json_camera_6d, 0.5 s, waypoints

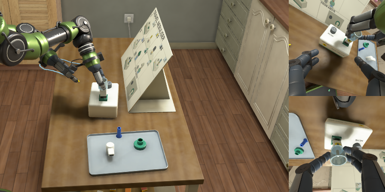R -165 -49 1456, 27 71 65, -28 -58 76, 28, tips 0 -22 144, 12 23 146, -12 24 146. L -288 -80 1475, 66 60 45, 36 27 -89, 90, tips 0 54 146, 12 -53 146, -12 -53 146. Base. Camera 980, 6 -80 -59
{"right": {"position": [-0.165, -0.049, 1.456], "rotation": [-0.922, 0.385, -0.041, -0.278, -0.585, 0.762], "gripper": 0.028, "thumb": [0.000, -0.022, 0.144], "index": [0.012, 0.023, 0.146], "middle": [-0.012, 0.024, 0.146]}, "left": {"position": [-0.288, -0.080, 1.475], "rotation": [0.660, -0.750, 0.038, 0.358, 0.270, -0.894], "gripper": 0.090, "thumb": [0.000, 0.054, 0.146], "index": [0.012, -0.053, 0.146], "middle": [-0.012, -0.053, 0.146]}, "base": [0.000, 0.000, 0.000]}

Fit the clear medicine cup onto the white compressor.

{"right": {"position": [-0.161, -0.045, 1.456], "rotation": [-0.931, 0.353, -0.087, -0.303, -0.621, 0.723], "gripper": 0.013, "thumb": [0.000, 0.006, 0.131], "index": [0.012, -0.003, 0.136], "middle": [-0.012, -0.002, 0.136]}, "left": {"position": [-0.288, -0.080, 1.475], "rotation": [0.661, -0.750, 0.038, 0.358, 0.270, -0.894], "gripper": 0.090, "thumb": [0.000, 0.054, 0.145], "index": [0.012, -0.053, 0.146], "middle": [-0.012, -0.053, 0.146]}, "base": [0.000, 0.000, 0.000]}
